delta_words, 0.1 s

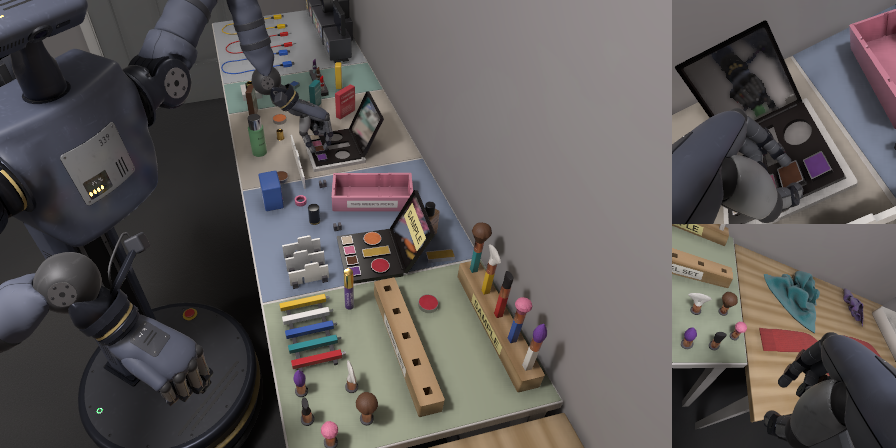R -236 695 395, 0 100 0, 93 0 -36, 16, tips 15 25 124, 15 69 126, 7 44 74, -10 40 66, -22 40 59. L -77 883 1187, 9 96 -26, -97 3 -24, 10, tips 15 -29 124, 15 -63 125, 7 -45 63, -10 -42 56, -22 -42 51. Base. Camera 1735, -3 70 71, 100 4 0

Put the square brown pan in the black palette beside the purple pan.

R right 0 open 1t500500500i500499500m500500500r500500500l500500500 L down 2 near 1 open 1t500502500i500499500m500500500r500500501l501500501 B500500500
